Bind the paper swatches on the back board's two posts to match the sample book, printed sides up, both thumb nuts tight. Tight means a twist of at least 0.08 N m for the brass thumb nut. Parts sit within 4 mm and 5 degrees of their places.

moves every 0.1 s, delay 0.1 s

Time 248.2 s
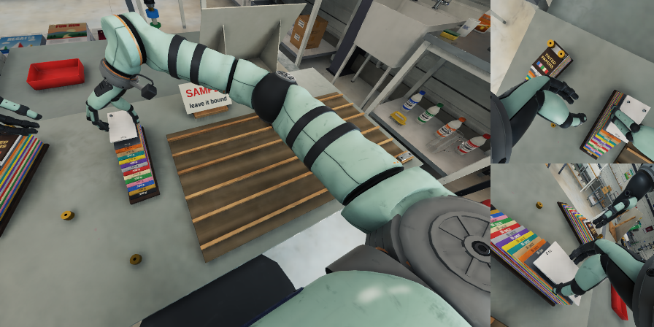C557 R431585329495600507410499456054t514503604i519569605m503570606e522551320 L404569311569569522569428506030t513482604i520440606m505439605e392502229 E474546

R501501499
R502503499
R502504499
R502503500
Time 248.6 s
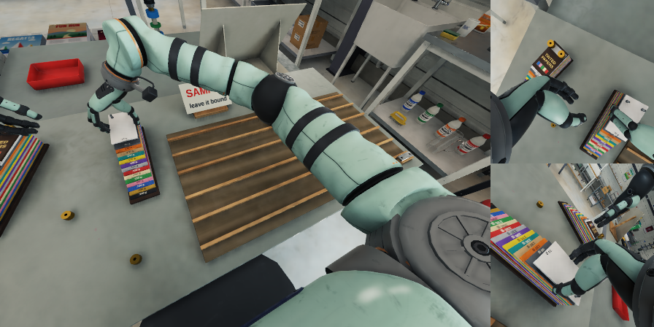C557 R431587329495600507410499456054t514503604i519569605m503570606e522552320 L404569311569569522569428506030t513482604i520440606m505439605e392502229 E474546

R501501499
R501499499
hold
hold
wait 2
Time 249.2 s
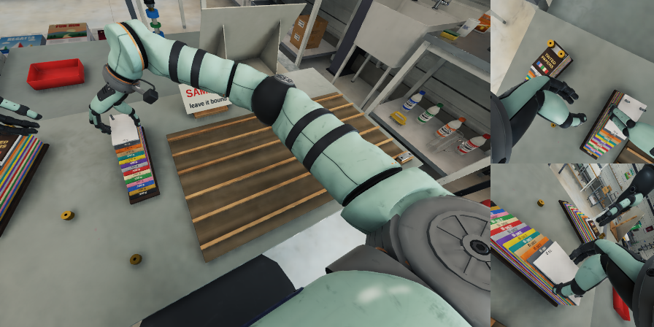C557 R430587329495600507410499456054t514503604i519569605m503570606e522552319 L404569311569569522569428506030t513482604i520440606m505439605e392502229 E474546

hold
Rt500506500i500499500m500498500
Rt501500500i500499500m500499500
Rt500499500i500501500m500501500
Rt500498500i500501500m500502500
Rt500498500i500502500m500503500
R502497499t500498500i500503500m500503500
